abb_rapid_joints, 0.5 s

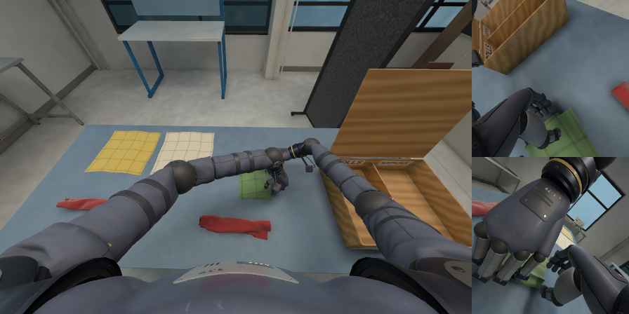R joints 37 30 -44 58 106 -70 -94, 535 -156 51, 1 34 -94, 1 94 34, 36, tips 15 22 124, 21 72 125, 4 72 125, -13 72 122, -27 74 109. L joints 54 -8 -86 63 60 -65 -20, 427 -162 50, 1 33 -94, 1 94 33, 34, tips 15 -22 124, 21 -72 125, 4 -72 125, -12 -71 122, -28 -74 109. Torso joints 833. Base. Head 0 54. Camera 123 -1 715, 58 0 -81, 0 -100 0
T_ROB_R: MoveAbsJ [36.8,30.3,-44.4,58.0,106.0,-69.6,-93.9], vmax, fine, tool0;
T_ROB_R: g_MoveTo 35.6;
T_ROB_R: Set_thumb [14.8,21.8,124.4];
T_ROB_R: Set_index [21.2,72.3,125.3];
T_ROB_R: Set_middle [4.0,72.5,125.2];
T_ROB_R: Set_ring [-13.0,72.4,122.1];
T_ROB_R: Set_little [-27.3,74.3,109.3];
T_ROB_L: MoveAbsJ [54.3,-8.1,-86.3,62.8,60.3,-65.0,-20.0], vmax, fine, tool0;
T_ROB_L: g_MoveTo 34.4;
T_ROB_L: Set_thumb [14.8,-22.3,124.4];
T_ROB_L: Set_index [21.0,-71.8,125.2];
T_ROB_L: Set_middle [4.2,-71.5,125.4];
T_ROB_L: Set_ring [-12.4,-71.4,121.7];
T_ROB_L: Set_little [-27.8,-73.6,109.3];
Set_torso [833.1];
Set_base [0.0,0.0,0.0];
Set_head [0.0,54.3];

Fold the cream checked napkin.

T_ROB_R: MoveAbsJ [40.6,36.3,-51.0,72.5,96.1,-64.8,-73.7], vmax, fine, tool0;
T_ROB_R: g_MoveTo 48.6;
T_ROB_R: Set_thumb [14.8,15.4,124.5];
T_ROB_R: Set_index [21.2,78.5,125.3];
T_ROB_R: Set_middle [4.0,78.7,125.2];
T_ROB_R: Set_ring [-12.0,79.0,121.1];
T_ROB_R: Set_little [-27.5,81.0,109.4];
T_ROB_L: MoveAbsJ [52.3,9.4,-81.6,84.5,61.1,-61.0,-18.1], vmax, fine, tool0;
T_ROB_L: g_MoveTo 48.4;
T_ROB_L: Set_thumb [14.8,-15.0,124.5];
T_ROB_L: Set_index [21.0,-78.1,125.4];
T_ROB_L: Set_middle [4.1,-78.6,125.5];
T_ROB_L: Set_ring [-12.4,-78.8,121.8];
T_ROB_L: Set_little [-27.9,-81.2,109.4];
Set_torso [834.0];
Set_base [0.1,0.0,0.0];
Set_head [-0.1,54.3];
